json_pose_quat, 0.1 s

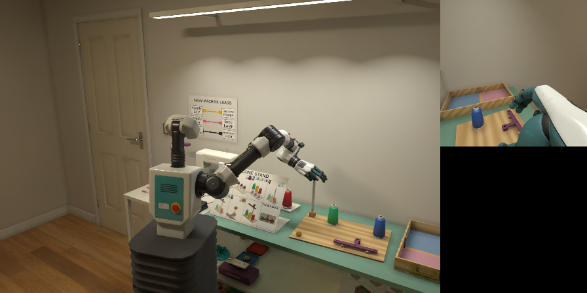R 425 -616 279, 16 -67 -72, -81 -51 29, 58, tips 15 10 125, 24 83 125, 7 84 125, -10 41 66, -22 40 59. Base. Camera -1335 -670 912, 92 31 -26, 32 -95 -2
{"arm": {"position": [0.425, -0.616, 0.279], "rotation": [0.288, 0.838, -0.400, 0.235], "gripper": 0.058, "thumb": [0.015, 0.010, 0.125], "index": [0.024, 0.083, 0.125], "middle": [0.007, 0.084, 0.125], "ring": [-0.010, 0.041, 0.066], "little": [-0.022, 0.040, 0.059]}, "base": [0.000, 0.000, 0.000]}

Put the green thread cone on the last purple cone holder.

{"arm": {"position": [0.426, -0.615, 0.280], "rotation": [0.289, 0.838, -0.400, 0.234], "index": [0.024, 0.084, 0.125], "middle": [0.007, 0.085, 0.125], "ring": [-0.010, 0.041, 0.065]}, "base": [0.000, 0.000, -0.016]}
